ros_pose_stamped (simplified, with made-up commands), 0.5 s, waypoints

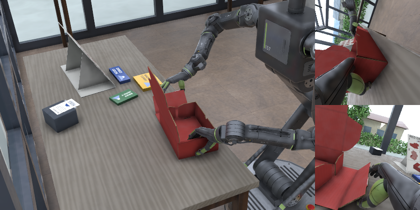R 464 -250 32, 40 39 -83, 91 -21 35, 81, tips 15 0 124, 21 96 125, 4 95 125, -13 95 122, -28 97 106. L 521 130 19, 52 -17 -84, 9 99 -14, 5, tips 11 -35 123, 20 -55 123, 3 -56 126, -12 -60 121, -28 -61 109. Base. Camera 1037 1165 975, -28 -80 -54, -93 37 -7
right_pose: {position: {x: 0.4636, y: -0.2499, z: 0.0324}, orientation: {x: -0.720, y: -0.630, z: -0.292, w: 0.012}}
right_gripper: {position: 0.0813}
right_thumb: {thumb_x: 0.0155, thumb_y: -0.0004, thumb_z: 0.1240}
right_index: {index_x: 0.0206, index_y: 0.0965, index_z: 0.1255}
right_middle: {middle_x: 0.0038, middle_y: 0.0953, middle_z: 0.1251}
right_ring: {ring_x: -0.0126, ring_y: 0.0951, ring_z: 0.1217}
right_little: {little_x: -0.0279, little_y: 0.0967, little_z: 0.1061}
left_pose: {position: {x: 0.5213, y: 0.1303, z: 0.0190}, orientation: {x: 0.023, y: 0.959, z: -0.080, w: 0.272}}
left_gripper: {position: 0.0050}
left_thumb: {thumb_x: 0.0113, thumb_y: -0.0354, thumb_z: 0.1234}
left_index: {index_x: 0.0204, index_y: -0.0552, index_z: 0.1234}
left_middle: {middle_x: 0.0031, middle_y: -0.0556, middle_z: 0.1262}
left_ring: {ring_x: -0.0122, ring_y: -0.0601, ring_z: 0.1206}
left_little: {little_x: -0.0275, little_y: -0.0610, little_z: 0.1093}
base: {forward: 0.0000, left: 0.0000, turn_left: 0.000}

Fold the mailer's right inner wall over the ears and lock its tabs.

right_pose: {position: {x: 0.4729, y: -0.1997, z: 0.0524}, orientation: {x: -0.721, y: -0.616, z: -0.315, w: -0.032}}
right_gripper: {position: 0.0803}
right_thumb: {thumb_x: 0.0154, thumb_y: -0.0007, thumb_z: 0.1242}
right_index: {index_x: 0.0208, index_y: 0.0942, index_z: 0.1255}
right_middle: {middle_x: 0.0038, middle_y: 0.0941, middle_z: 0.1250}
right_ring: {ring_x: -0.0126, ring_y: 0.0944, ring_z: 0.1217}
right_little: {little_x: -0.0279, little_y: 0.0954, little_z: 0.1063}
left_pose: {position: {x: 0.5194, y: 0.1312, z: -0.0009}, orientation: {x: 0.028, y: 0.958, z: -0.077, w: 0.274}}
left_gripper: {position: 0.0003}
left_thumb: {thumb_x: 0.0163, thumb_y: -0.0461, thumb_z: 0.1203}
left_index: {index_x: 0.0203, index_y: -0.0534, index_z: 0.1228}
left_middle: {middle_x: 0.0039, middle_y: -0.0488, middle_z: 0.1234}
left_ring: {ring_x: -0.0120, ring_y: -0.0613, ring_z: 0.1208}
left_little: {little_x: -0.0271, little_y: -0.0602, little_z: 0.1093}
base: {forward: 0.0000, left: -0.0001, turn_left: -0.001}
